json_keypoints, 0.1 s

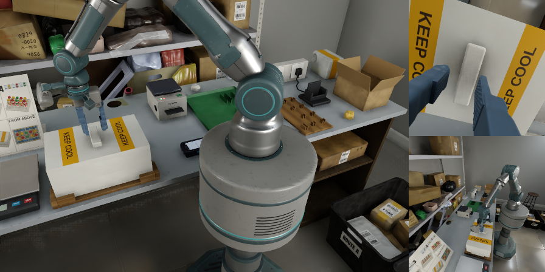R 286 496 191, 0 1 -100, -17 99 1, 42. Base. Camera -651 340 790, 79 -21 -58, -25 -97 1
{"arm": {"points": [286.0, 495.7, 311.4, 291.1, 465.7, 191.2, 280.5, 527.1, 191.6]}, "base": [0.0, 0.0, 0.000]}

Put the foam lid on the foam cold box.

{"arm": {"points": [280.2, 483.7, 362.1, 288.2, 435.3, 241.8, 271.4, 533.2, 242.3]}, "base": [0.1, 0.0, 0.000]}
